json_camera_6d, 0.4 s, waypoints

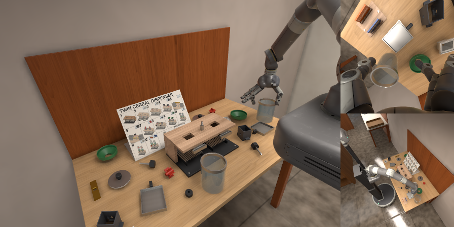R 582 -73 1080, 8 87 48, -97 -4 24, 107, tips 0 -71 176, 30 125 157, 0 59 178, -30 125 157. Base. Camera 678, -8 -87 -48
{"arm": {"position": [0.582, -0.073, 1.080], "rotation": [-0.225, 0.490, -0.842, -0.971, -0.039, 0.237], "gripper": 0.107, "thumb": [0.000, -0.071, 0.176], "index": [0.030, 0.125, 0.157], "middle": [0.000, 0.059, 0.178], "ring": [-0.030, 0.125, 0.157]}, "base": [0.000, 0.000, 0.000]}

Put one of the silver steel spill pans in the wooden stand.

{"arm": {"position": [0.529, 0.013, 1.050], "rotation": [-0.661, 0.407, -0.631, -0.747, -0.269, 0.608], "gripper": 0.076, "thumb": [0.000, -0.057, 0.176], "index": [0.030, 0.125, 0.157], "middle": [0.000, 0.040, 0.178], "ring": [-0.030, 0.125, 0.157]}, "base": [0.000, 0.000, 0.000]}
